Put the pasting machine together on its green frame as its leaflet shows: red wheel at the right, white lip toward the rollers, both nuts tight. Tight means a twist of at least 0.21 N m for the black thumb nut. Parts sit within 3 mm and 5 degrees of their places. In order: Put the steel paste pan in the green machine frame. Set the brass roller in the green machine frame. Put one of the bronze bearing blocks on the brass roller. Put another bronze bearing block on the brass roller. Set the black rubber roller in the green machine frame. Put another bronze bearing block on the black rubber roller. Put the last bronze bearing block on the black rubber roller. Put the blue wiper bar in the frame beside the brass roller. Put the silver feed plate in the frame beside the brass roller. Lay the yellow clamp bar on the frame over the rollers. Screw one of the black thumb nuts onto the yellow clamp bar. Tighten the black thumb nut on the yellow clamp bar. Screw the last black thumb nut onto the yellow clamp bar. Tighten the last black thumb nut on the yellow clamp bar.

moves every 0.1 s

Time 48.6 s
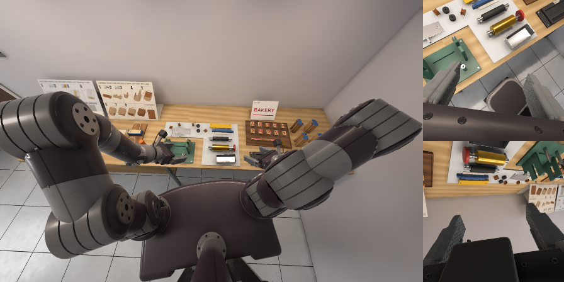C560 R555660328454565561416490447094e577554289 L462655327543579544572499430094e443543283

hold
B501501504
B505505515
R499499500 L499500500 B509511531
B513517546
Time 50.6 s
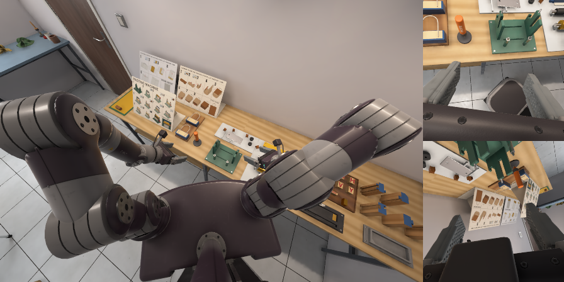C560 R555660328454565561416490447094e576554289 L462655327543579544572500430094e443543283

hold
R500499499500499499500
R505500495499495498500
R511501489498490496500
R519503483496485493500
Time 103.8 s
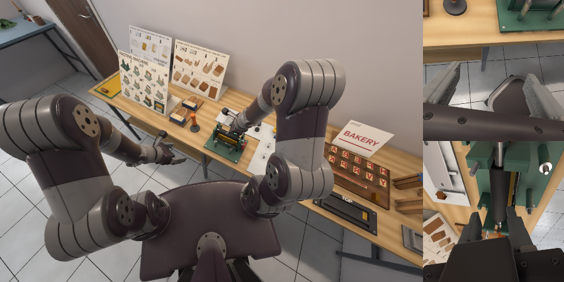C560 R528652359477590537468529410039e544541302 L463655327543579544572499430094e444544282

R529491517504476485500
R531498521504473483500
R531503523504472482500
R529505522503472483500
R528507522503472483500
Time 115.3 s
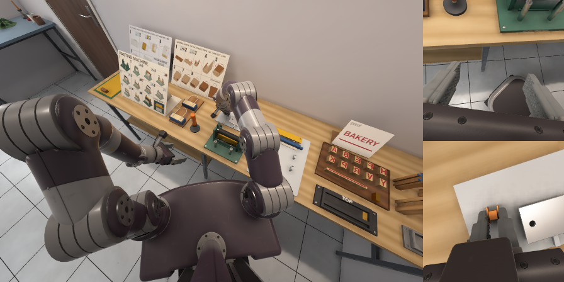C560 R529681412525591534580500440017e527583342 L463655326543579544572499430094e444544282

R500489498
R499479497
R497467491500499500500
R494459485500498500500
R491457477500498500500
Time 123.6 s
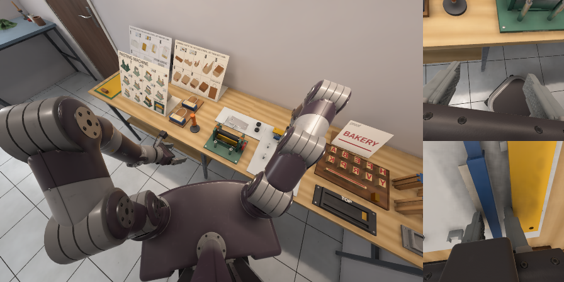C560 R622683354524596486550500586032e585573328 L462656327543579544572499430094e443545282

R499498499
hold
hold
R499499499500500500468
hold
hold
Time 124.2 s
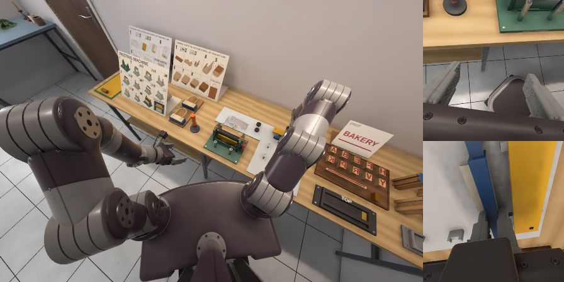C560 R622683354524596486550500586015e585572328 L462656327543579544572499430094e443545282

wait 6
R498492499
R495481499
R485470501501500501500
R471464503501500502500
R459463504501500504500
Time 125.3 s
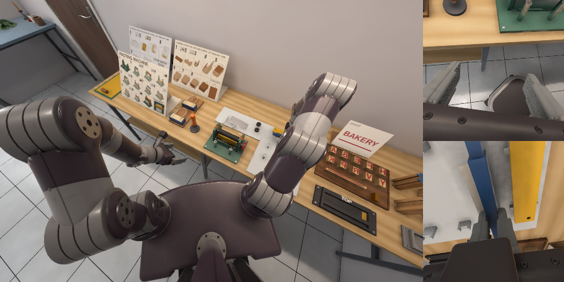C560 R616673355523596488550499586015e579564325 L462656327543579544572499430094e443545282

R453465505501500505500
R450468505501500507500
R448471506502500508500
R448473506502500507500
R447475506
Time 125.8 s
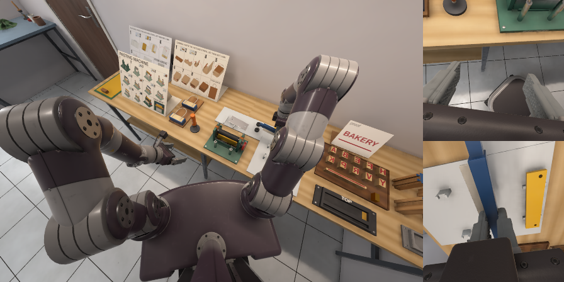C560 R593658358515598490550501587015e565550320 L462656327543579544572499430094e443545282

R446477505
R446479506499500500500
R446481506498500497500
R446483506498500495500
R445487506498500495500
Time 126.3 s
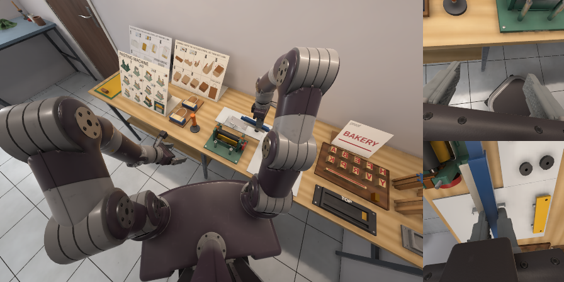C560 R563647362518598489550501587015e549545317 L462656327543579544572499430094e444545282

R445490506498500495500
R448498506498500496500
R453508505
R466516503499500499500
R481520502
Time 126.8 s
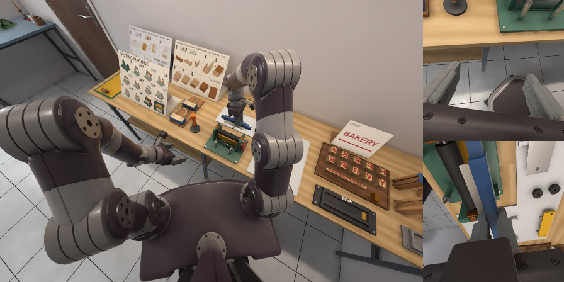C560 R540647365524596487550500587015e535549321 L463656327543579544572499430094e444545282

R492516501
hold
hold
R500499498
hold
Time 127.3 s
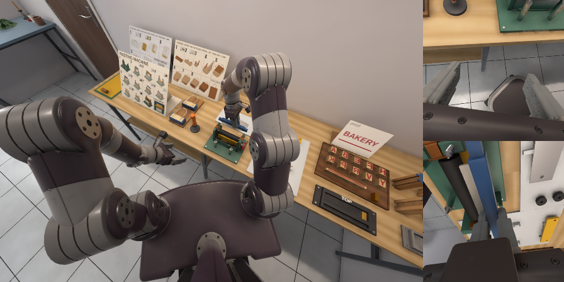C560 R536652365524596486550500587015e533551323 L463656326543579544572499430094e444545282

R501504499
R502511500501499500500
R503517500
R502520499
R500520499
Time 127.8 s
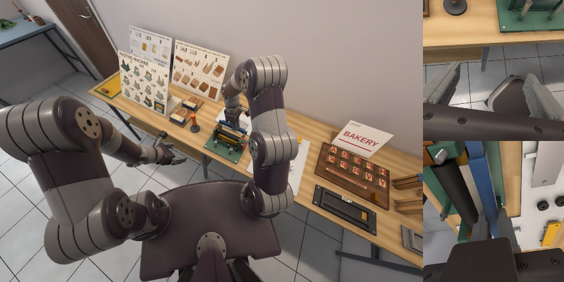C560 R537659365524596487549500587015e533554326 L463656327543579544572499430094e444545282

R500518499
R500515499
R500512499
R500509499
R500507499
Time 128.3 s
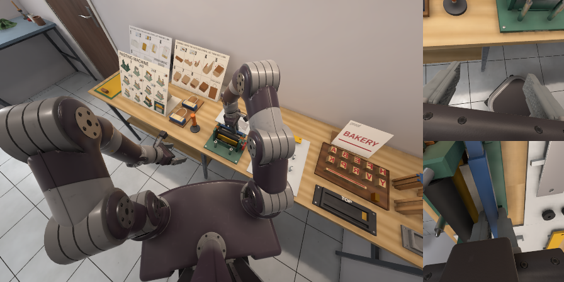C560 R537667365524596487549499587015e532559330 L463656326543579544572499430094e444545282

R500506499
R500505499
R500505499
R500506499
R500504499
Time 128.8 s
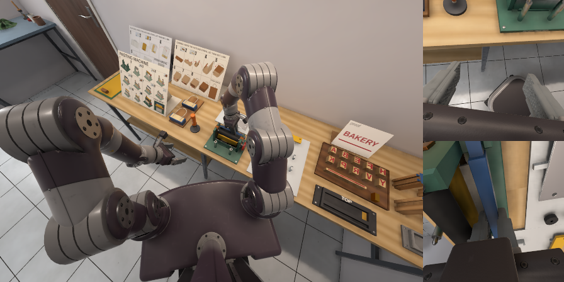C560 R537671365524596487549499587015e532561331 L463656326543579544572499430094e444545282

hold
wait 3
R501499499
hold
R501500499
hold
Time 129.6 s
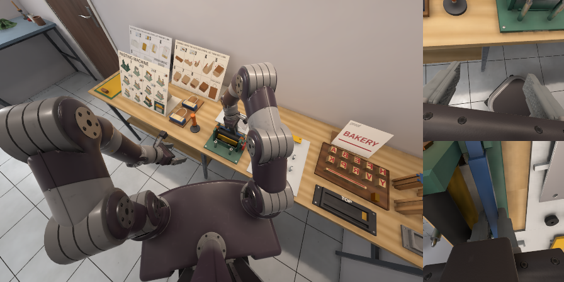C560 R537671365524596487549499587015e532561331 L463656327543579544572499430094e444545282

hold
R500500499500500499510
R500500499500500499507
R500497500
R498489501
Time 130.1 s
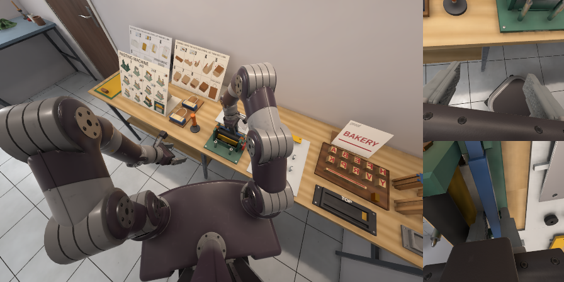C560 R537671365525596487549499587022e532561331 L463656326543579544572499430094e444545282

R498482503501500502500
R504482511503500505500
R513487519504501508500
R521494530507501512500
R527500537509501516500
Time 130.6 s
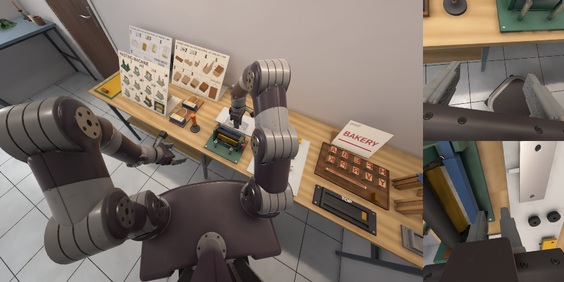C560 R543665376511599495550499587022e539558330 L463656327543579544572499430094e444545282

R530504539509501517500
R528507536509501515500
R521510528507500511500
R513510518505500507500
R506506508503500504500
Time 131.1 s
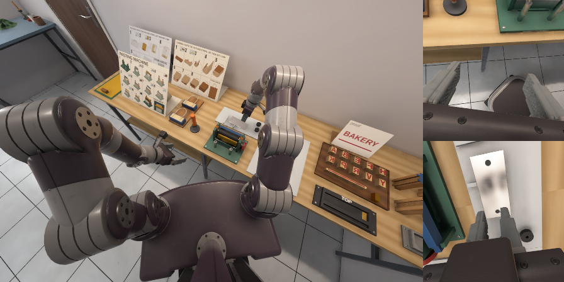C560 R553669390490599505551501586022e553565336 L462656326543579544572499430094e443545281

hold
hold
hold
hold
R499500500500500500540
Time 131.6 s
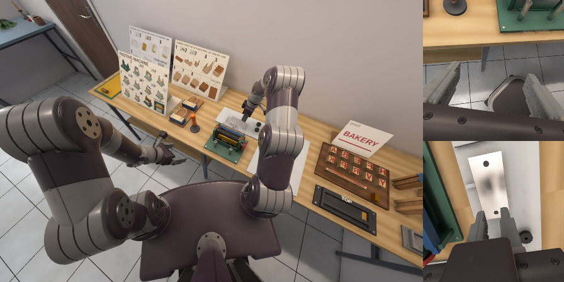C560 R554669390489599506551500586022e554566336 L462656326543579544572499430094e443545282

R497506501500500500540
R494513502500500500535
R493518503
R493518504
R494517503
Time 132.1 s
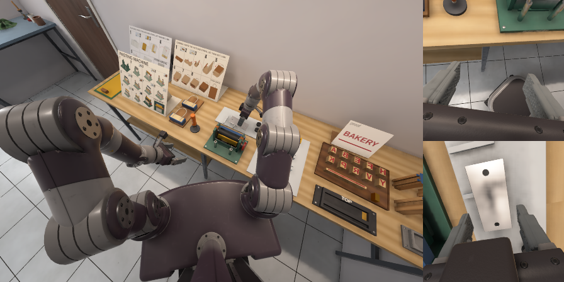C560 R551677392489599505550501586068e552571339 L462656326543579544572499430094e444545281

R495516501
R497513501
R499510500
R499507500
R499506499
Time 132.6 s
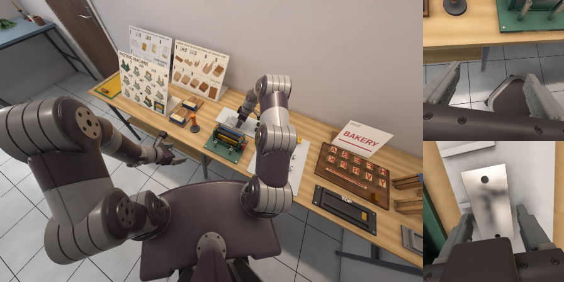C560 R549683393489599506551501586068e552576342 L462656326543579544572499430094e444545281

R499505499
R500504499
R500502499
hold
hold
R500499499501500499483
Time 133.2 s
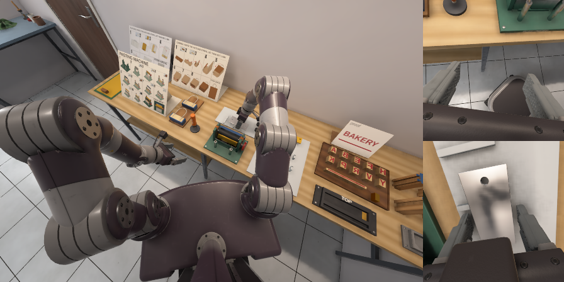C560 R549685393489599506551501586068e552578342 L463656326543579544572499430094e443545281

hold
R500499500500500500500
hold
R500497499
R499489498
